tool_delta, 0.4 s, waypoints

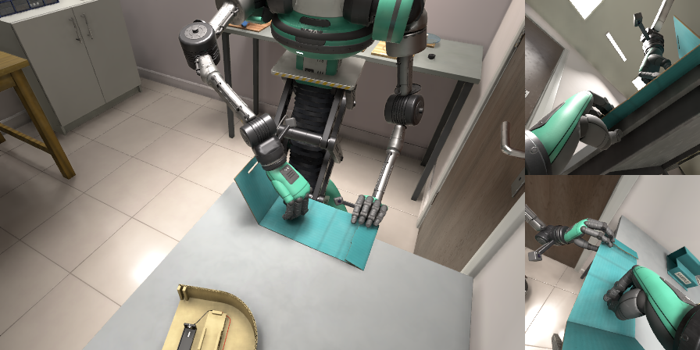R 81 589 530, -3 100 5, 78 6 -62, 0, tips 12 42 122, 23 46 124, 4 53 124, -13 51 122, -27 53 109. L 234 613 492, -48 -7 -87, 2 100 -9, 27, tips 15 -29 124, 21 -68 126, 4 -74 125, -13 -68 122, -28 -67 110. Base. Camera 1405, 1 67 74, 100 -1 0

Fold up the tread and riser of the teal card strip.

R500498506501501500501t501502500i502505501m500500502r500500500l500500500 L500501500500500500494t500494500i500500500m500501499r500498499l501504499 B500500500
